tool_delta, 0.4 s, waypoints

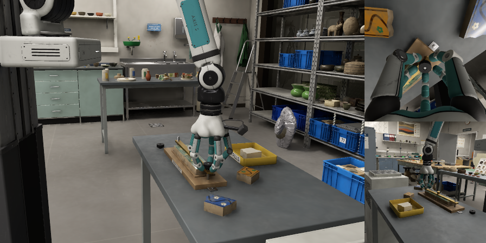R 81 333 882, 0 100 0, -100 0 -7, 38, tips 0 -27 146, 26 -8 146, 16 21 146, -16 22 146, -25 -8 146. Base. Camera 397, 0 23 97, 100 -2 0

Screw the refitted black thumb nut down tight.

R500500499500500408502t500499500i502500500m501501500r499501500l498499500 B500500500
